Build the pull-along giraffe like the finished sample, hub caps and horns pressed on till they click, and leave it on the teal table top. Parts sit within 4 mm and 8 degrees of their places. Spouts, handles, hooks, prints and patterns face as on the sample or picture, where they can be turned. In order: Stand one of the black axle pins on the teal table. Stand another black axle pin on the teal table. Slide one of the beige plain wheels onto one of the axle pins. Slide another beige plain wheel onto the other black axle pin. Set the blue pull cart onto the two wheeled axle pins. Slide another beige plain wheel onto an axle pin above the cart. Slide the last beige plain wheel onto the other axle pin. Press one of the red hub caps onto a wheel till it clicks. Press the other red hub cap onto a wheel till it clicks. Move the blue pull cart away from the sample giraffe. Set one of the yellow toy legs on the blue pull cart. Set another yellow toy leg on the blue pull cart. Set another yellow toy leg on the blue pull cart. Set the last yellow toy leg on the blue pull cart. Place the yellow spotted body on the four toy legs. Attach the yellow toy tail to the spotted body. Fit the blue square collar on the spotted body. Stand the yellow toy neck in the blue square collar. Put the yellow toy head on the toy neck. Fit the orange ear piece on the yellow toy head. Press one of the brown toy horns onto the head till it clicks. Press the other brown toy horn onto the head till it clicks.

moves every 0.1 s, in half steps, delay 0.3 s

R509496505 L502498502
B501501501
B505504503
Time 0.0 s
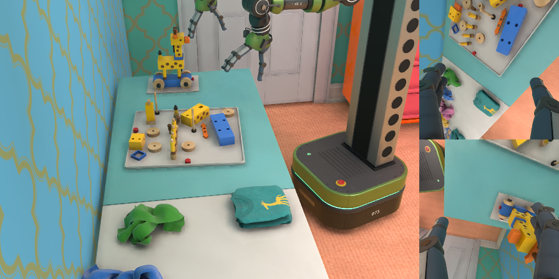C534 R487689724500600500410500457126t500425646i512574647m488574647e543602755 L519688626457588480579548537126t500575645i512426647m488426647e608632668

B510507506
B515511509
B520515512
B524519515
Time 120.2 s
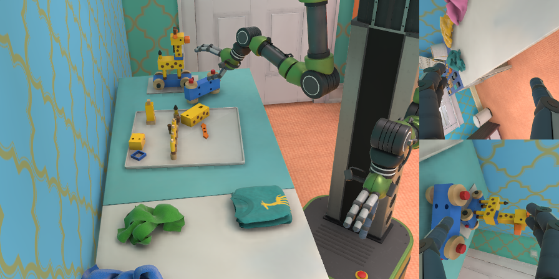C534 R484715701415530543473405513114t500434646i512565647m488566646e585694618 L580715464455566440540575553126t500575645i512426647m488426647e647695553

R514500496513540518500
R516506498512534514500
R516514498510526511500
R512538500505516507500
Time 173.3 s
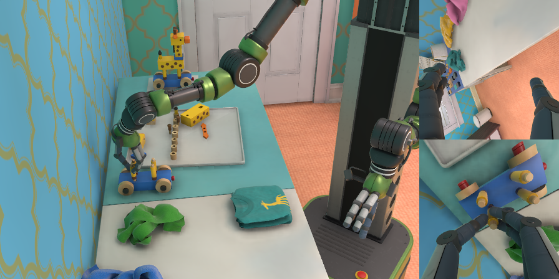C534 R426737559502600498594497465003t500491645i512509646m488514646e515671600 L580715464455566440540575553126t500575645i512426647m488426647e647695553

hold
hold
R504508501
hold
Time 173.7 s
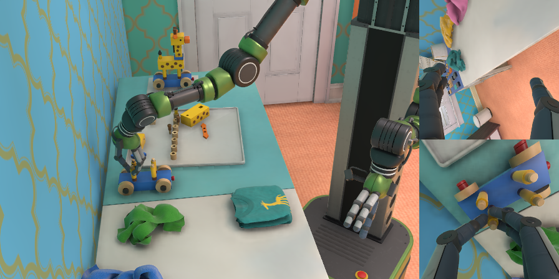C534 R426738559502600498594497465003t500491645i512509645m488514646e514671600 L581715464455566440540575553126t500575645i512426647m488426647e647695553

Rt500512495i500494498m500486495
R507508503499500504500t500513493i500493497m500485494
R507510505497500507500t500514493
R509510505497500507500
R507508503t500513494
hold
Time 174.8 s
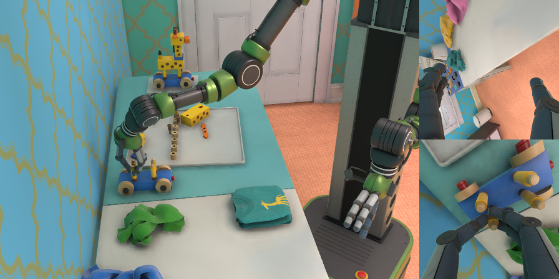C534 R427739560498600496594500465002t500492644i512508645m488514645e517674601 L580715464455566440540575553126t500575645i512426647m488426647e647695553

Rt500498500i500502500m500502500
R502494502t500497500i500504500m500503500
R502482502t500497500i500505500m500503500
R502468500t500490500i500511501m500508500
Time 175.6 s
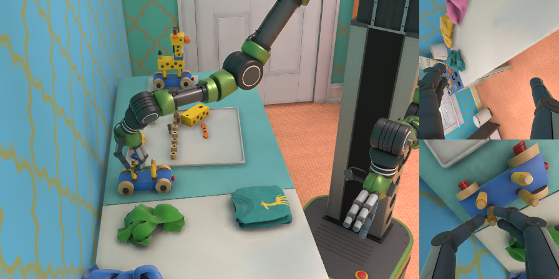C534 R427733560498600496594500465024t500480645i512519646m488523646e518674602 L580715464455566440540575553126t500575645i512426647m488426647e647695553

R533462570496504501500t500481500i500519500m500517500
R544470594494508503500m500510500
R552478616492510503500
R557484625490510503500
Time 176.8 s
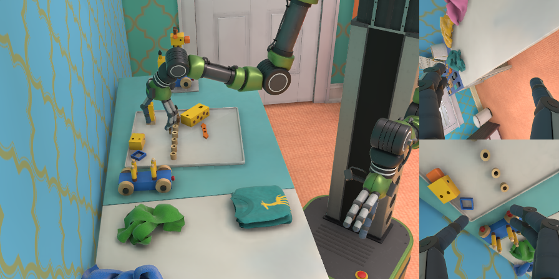C534 R449722611491598484587501452064t500459645i512540646m488540647e548694629 L580715464455566440540575553126t500575645i512426647m488426647e647695553

R557514627493512505500
R557516627493512505500
R557522627493512505500
R557528625493512507500
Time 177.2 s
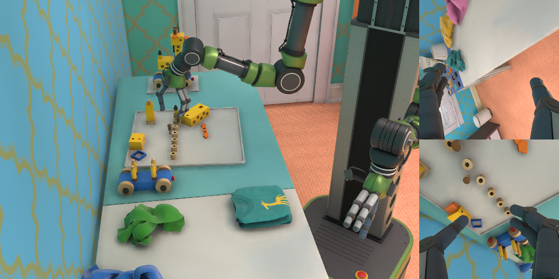C534 R457724631487597480584500446064t500459645i512540646m488540647e561697634 L580715464455566440540575553126t500575645i512426647m488426647e647695553

R554534615493510507500
R548538604495510505500
R539542583497508505500
R530546562498506502500
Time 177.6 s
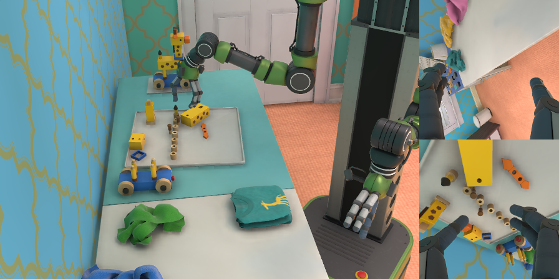C534 R467729652482595476580500441064t500459645i512540646m488540647e572697634 L580715464455566440540575553126t500575645i512426647m488426647e647695553

R518546538
R509544521
R505530509
R503514504
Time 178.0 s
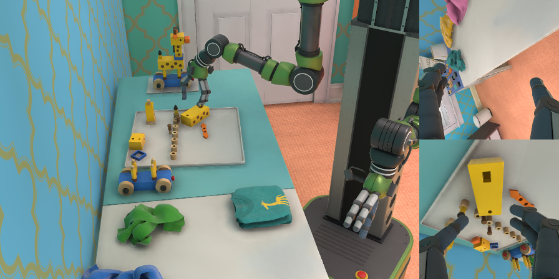C534 R472736664480594474578500438064t500459645i512540646m488540647e575697632 L580715464455566440540575553126t500575645i512426647m488426647e647695553

hold
hold
hold
R504506497
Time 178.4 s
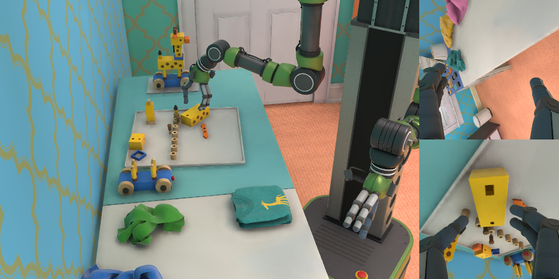C534 R473740665480595475578500438064t500459645i512540646m488540647e575697632 L580715464455566440540575553126t500575645i512426647m488426647e647695553

R506514497500502502500
R506524497
R504528499
R502532500
R502534500t500504500i500496500m500496500
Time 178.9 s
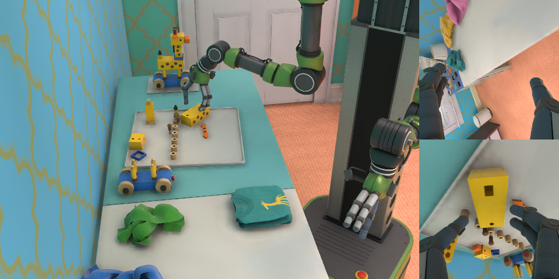C534 R473742665479595475578500437064t500459645i512540646m488540647e576697631 L580715464455566440540575553126t500575645i512426647m488426647e647695553

R502528500t500505500i500495500m500495500
R502520500t500505500i500495500m500495500
Rt500505500i500495500m500495500
Rt500505500i500495500m500495500
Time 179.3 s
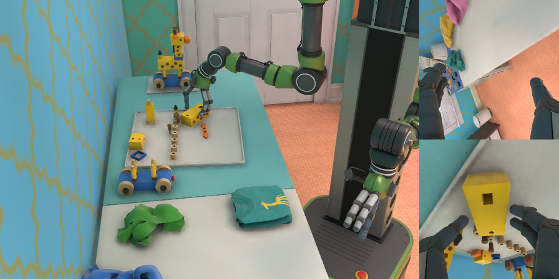C534 R473748665479595475578501437061t500461645i512538646m488539647e577697631 L580715464455566440540575553126t500575645i512426647m488426647e647695553

Rt500505500i500495500m500495500
Rt500501500i500499500m500499500
Rt500511498i500493499m500492499
Rt500521494i500485496m500485496
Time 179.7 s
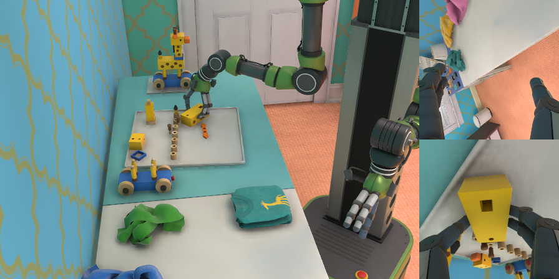C534 R473750665479595475578501437049t500467645i512533647m488533647e577697631 L580715464455566440540575553126t500575645i512426647m488426647e647695553

Rt500527491i500479495m500479495
R502496502
R502482502t500526492i500478495m500478495
R502464500t500525492m500478494
R499444496500502500500
R496432488500504500500
R492430473498508500500
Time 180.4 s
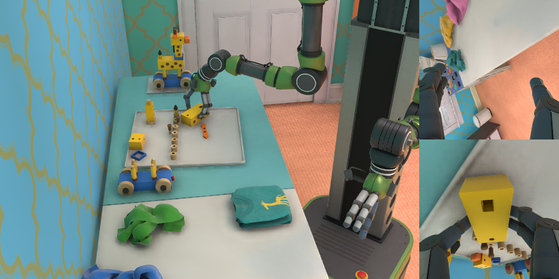C534 R473748665479595475578501437048t500468645i512533646m488533647e577697631 L580715464455566440540575553126t500575645i512426647m488426647e647695553

R485434456498512500500
R478438433498518500500
R471442413500522500500
R464446396500526500500
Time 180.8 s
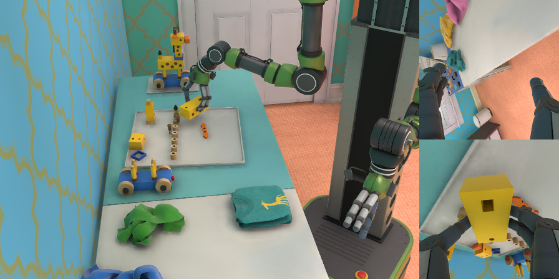C534 R472737662478594475575501434048t500468645i512533646m488533647e577697632 L580715464455566440540575553126t500575645i512426647m488426647e647695553

R459452385500528500500
R457458377498530500500
R455464373498530500500
R457470373498530500500
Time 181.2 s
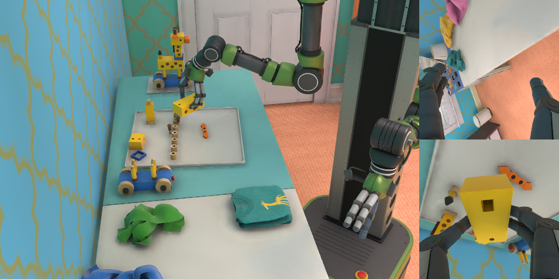C534 R467728646475595479566501425048t500468645i512533646m488533647e574697634 L580715464455566440540575553126t500575645i512426647m488426647e647695553

R454474371498530500500
R454478371498530500500
R454480369500530500500
R456484371500530500500
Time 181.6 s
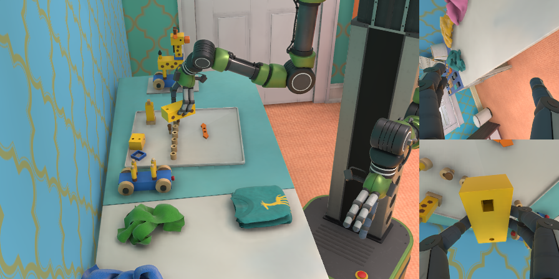C534 R458722624472595484551501414048t500468645i512533646m488533647e562697633 L580715464455566440540575553126t500575645i512426647m488426647e647695553

R456486369500530500500
R456490371498530500500
R454492371498528500500
R457496373498528500500
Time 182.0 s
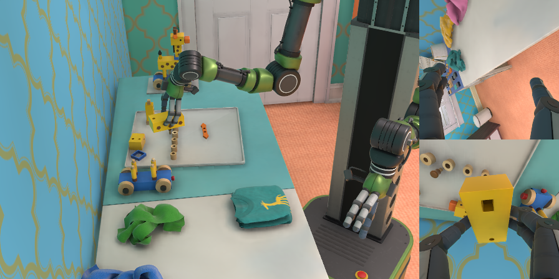C534 R450719602469594490534501406048t500468645i512533646m488533647e546694623 L580715464455566440540575553126t500575645i512426647m488426647e647695553

R457500375498528500500
R463506390500522500500
R471510411500516500500
R482516444
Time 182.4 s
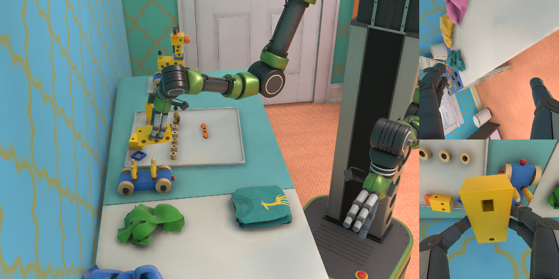C534 R442719579467594495517501401048t500468645i512533646m488533647e532685609 L580715464455566440540575553126t500575645i512426647m488426647e647695553

R492518471
R498516488
R499510496
R500504500498500500500
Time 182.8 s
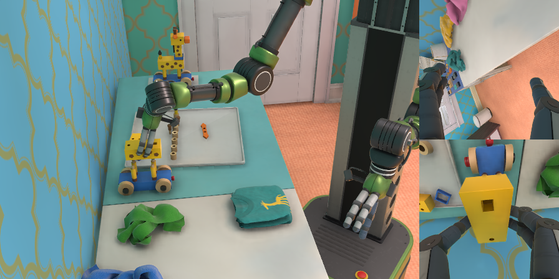C534 R436722564467594499508501400048t500468645i512533646m488533647e525678600 L580715464455566440540575553126t500575645i512426647m488426647e647695553

hold
hold
hold
R502502502
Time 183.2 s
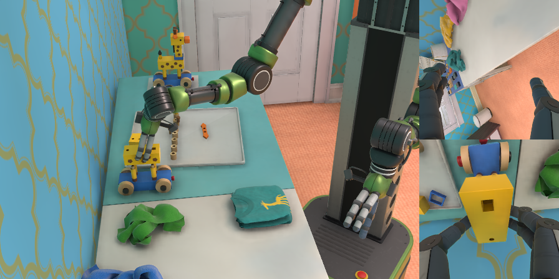C534 R436724563467594498508500400048t500468645i512533646m488533647e524678600 L580715464455566440540575553126t500575645i512426647m488426647e647695553

R500506502500498498500
R500510502
R500510502
R502508502
R502508502
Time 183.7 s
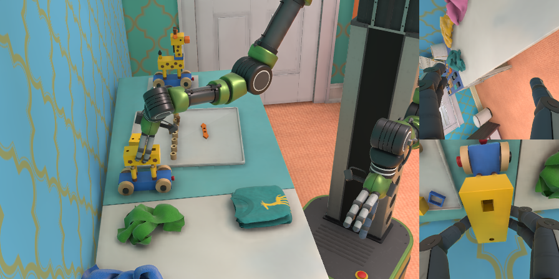C534 R436725564468595498508500400048t500468645i512533646m488533647e524678600 L580715464455566440540575553126t500575645i512426647m488426647e647695553

R502508500
R504512499
R502512500
R502510502
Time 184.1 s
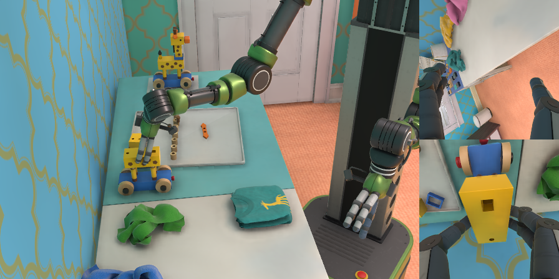C534 R436727564468595497508500400048t500468645i512533646m488533647e524678600 L580715464455566440540575553126t500575645i512426647m488426647e647695553

R502506502
hold
hold
R502500502
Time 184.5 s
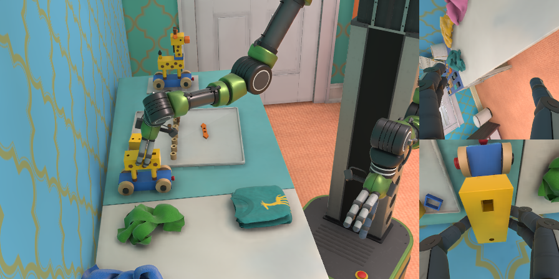C534 R436729564468595497508500400048t500468645i512533646m488533647e524678600 L580715464455566440540575553126t500575645i512426647m488426647e647695553

R502498502t500519495i500483496m500483496
R502496502t500506499i500494499m500494499
Rt500499500i500501500m500501500
Rt500498500i500502500m500502500
R502494502t500497500i500503500m500503500
R502484502t500497500i500504500m500504500
R502470502t500494500i500506500m500506500
R502456500i500504500m500504500
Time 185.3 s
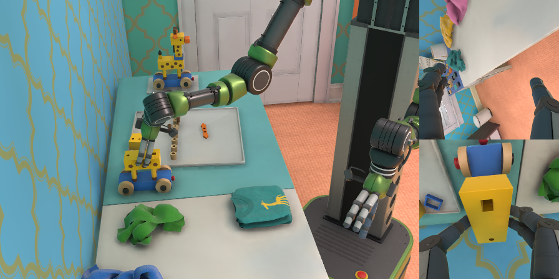C534 R436729564468595497508500400053t500465645i512535647m488535647e524678600 L580715464455566440540575553126t500575645i512426647m488426647e647695553

R502450502
R504450514t500498501
R507458531500498498500t500504501i500496500m500496500
R511468561501490496500t500512500i500488500m500488500
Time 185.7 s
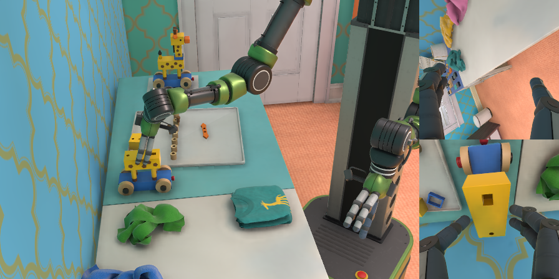C534 R436723564468595497508500400063t500460645i512540647m488540647e524678600 L580715464455566440540575553126t500575645i512426647m488426647e647695553

R515474589501482494500t500512500i500488500m500488500
R519482612503474491500t500512500i500488500m500488500
R521486624502470490500t500502500i500498500m500498500
R521492628502468490500t500511497i500492498m500492498
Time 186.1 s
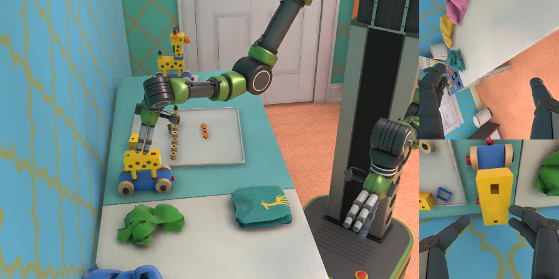C534 R437717570470595497512500401050t500466646i512534647m488533647e526681605 L580715464455566440540575553126t500575645i512426647m488426647e647695553

R521494628504468489500t500505500i500495500m500495500
R521498628504468489500
R521500628506468489500t500502500i500498500m500498500
R521504630506468489500t500513496i500490497m500490497
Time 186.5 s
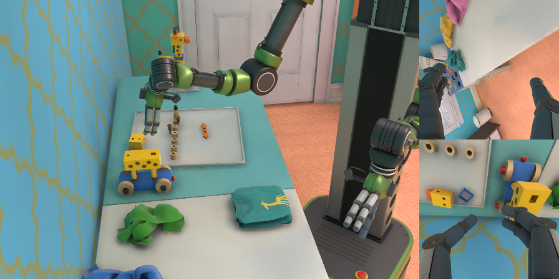C534 R440715591477597492529500404031t500477644i512525646m488524646e533688617 L580715464455566440540575553126t500575645i512426647m488426647e647695553

R521506628507468491500t500499500i500499500m500499500
R523510628507468491500
R523512628507468491500
R521516628509468491500t500497501
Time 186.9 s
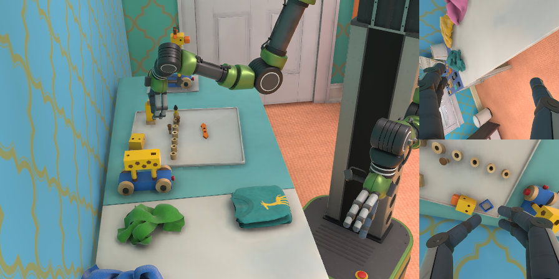C534 R444715614485599492547500412016t500485643i512518645m488518645e539692626 L580715464455566440540575553126t500575645i512426647m488426647e647695553

R521520626509468491500
R523524624509468493500
R522530620509470493500
R520534608509472495500
